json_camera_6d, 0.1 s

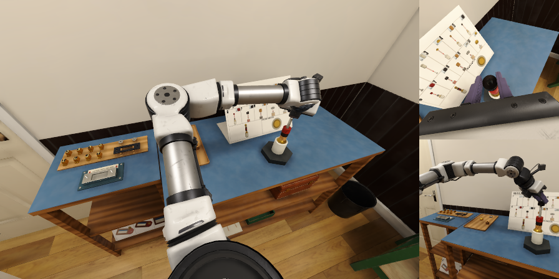R 342 -116 643, 37 4 93, 87 34 -36, 30. Base. Head 13 44. Camera 631, 0 -72 -69
{"arm": {"position": [0.342, -0.116, 0.643], "rotation": [0.331, -0.939, -0.091, 0.868, 0.341, -0.361], "gripper": 0.030}, "base": [0.000, 0.000, 0.000], "head": [0.230, 0.767]}

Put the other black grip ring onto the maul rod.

{"arm": {"position": [0.341, -0.113, 0.647], "rotation": [0.331, -0.938, -0.099, 0.868, 0.344, -0.358], "gripper": 0.000}, "base": [0.000, 0.000, 0.000], "head": [0.229, 0.767]}
